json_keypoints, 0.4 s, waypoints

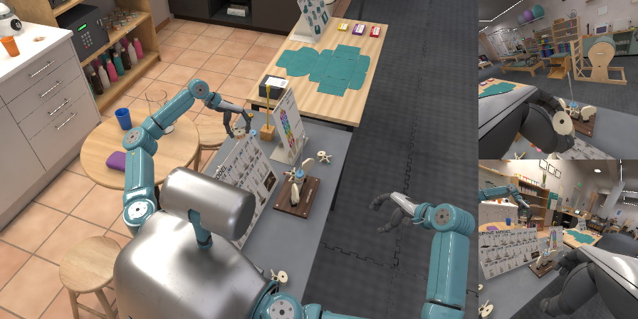R 488 -311 1117, -21 43 -88, 82 57 9, 58, tips 15 10 124, 24 83 125, 6 84 125. L 591 261 1085, -22 -42 -88, -89 46 1, 43, tips 15 -17 124, 25 -75 125, 6 -75 125. Base. Camera -221 -384 1988, 55 44 -71, 60 -80 -4
{"right": {"points": [513.2, -362.8, 1222.6, 456.4, -333.9, 1113.6, 520.5, -289.1, 1120.4], "thumb": [15.3, 9.9, 124.5], "index": [24.0, 83.1, 125.3], "middle": [6.4, 83.6, 125.2]}, "left": {"points": [617.5, 311.2, 1190.4, 563.0, 275.9, 1084.7, 619.1, 246.9, 1084.3], "thumb": [14.9, -17.1, 124.3], "index": [24.6, -75.2, 125.1], "middle": [6.5, -75.2, 125.2]}, "base": [0.0, 0.0, 0.000]}

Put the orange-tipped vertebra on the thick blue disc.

{"right": {"points": [513.2, -363.1, 1222.6, 456.3, -334.2, 1113.6, 520.7, -289.3, 1120.4], "thumb": [14.5, 10.0, 124.4], "index": [24.0, 83.0, 125.3], "middle": [6.3, 82.9, 125.2]}, "left": {"points": [673.7, 197.9, 1224.4, 646.6, 142.4, 1118.7, 695.2, 140.3, 1118.6], "thumb": [15.6, -30.4, 122.3], "index": [23.7, -68.8, 124.2], "middle": [6.4, -67.9, 123.3]}}
